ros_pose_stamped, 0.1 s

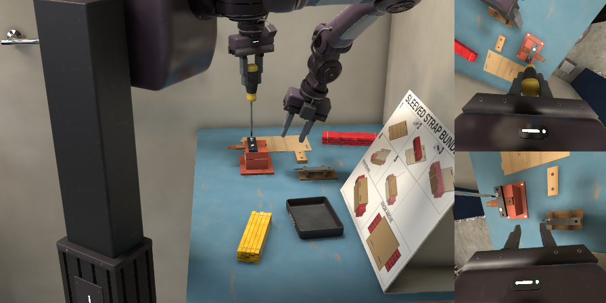R 463 -131 118, -1 38 -92, 53 -78 -33, 40. L 471 0 245, 0 0 -100, -85 52 0, 29. Base. Camera -843 -795 707, 76 51 -40, 55 -84 -2
right_pose: {position: {x: 0.4633, y: -0.1312, z: 0.1181}, orientation: {x: -0.943, y: -0.270, z: -0.048, w: 0.188}}
right_gripper: {position: 0.0396}
left_pose: {position: {x: 0.4711, y: -0.0003, z: 0.2448}, orientation: {x: -0.489, y: 0.872, z: 0.002, w: 0.001}}
left_gripper: {position: 0.0289}
base: {forward: 0.0000, left: 0.0000, turn_left: 0.000}

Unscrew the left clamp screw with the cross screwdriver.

right_pose: {position: {x: 0.4633, y: -0.1312, z: 0.1179}, orientation: {x: -0.943, y: -0.270, z: -0.049, w: 0.188}}
left_pose: {position: {x: 0.4652, y: -0.0051, z: 0.2446}, orientation: {x: -0.268, y: 0.963, z: 0.002, w: 0.000}}
left_gripper: {position: 0.0000}
base: {forward: 0.0001, left: 0.0000, turn_left: 0.000}
